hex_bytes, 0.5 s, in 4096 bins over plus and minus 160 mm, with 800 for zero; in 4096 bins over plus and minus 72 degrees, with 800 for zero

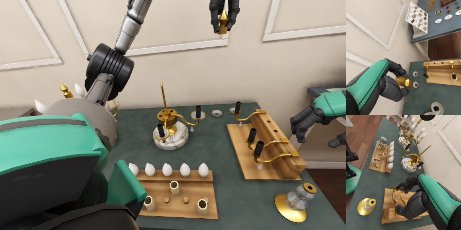R 301 275 216, 0 100 0, -88 0 48, 39, tips 15 20 124, 24 74 125, 6 74 125, -10 40 66, -21 39 60. L 134 58 467, 0 100 0, -87 -1 -50, 19, tips 14 -29 124, 24 -64 125, 6 -63 125, -10 -43 56, -22 -42 51. Base. Head 49 32. Camera 518, -7 61 79, 99 12 0

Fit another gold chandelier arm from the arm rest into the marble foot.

6FFBBAA598067FE5BD9728008008008008008008008008008008008008008008008077FB800800800800F568167F97FF7F97F3807800800800800800800800800800800800800800800
